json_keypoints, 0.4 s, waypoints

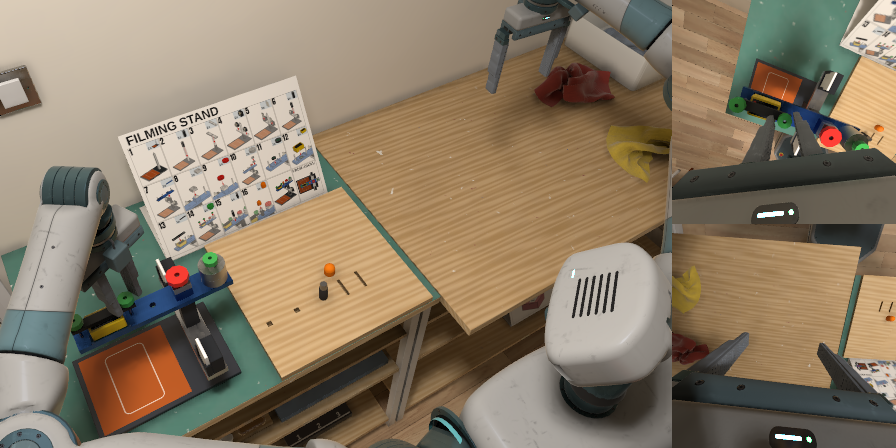R 683 -398 348, 0 0 -100, 0 100 0, 128. L 558 484 260, 1 -1 -100, 56 -83 1, 35. Camera -92 431 1123, 57 -30 -76, -44 -90 2
{"right": {"points": [682.8, -398.3, 467.8, 682.5, -472.5, 347.9, 682.5, -324.5, 347.7]}, "left": {"points": [557.6, 484.5, 380.3, 573.7, 460.8, 260.6, 542.9, 506.5, 260.1]}}

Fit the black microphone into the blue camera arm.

{"right": {"points": [682.6, -398.1, 468.0, 682.5, -472.4, 348.2, 682.2, -324.4, 347.9]}, "left": {"points": [558.1, 461.2, 420.1, 574.3, 437.4, 300.4, 543.1, 482.8, 299.8]}}
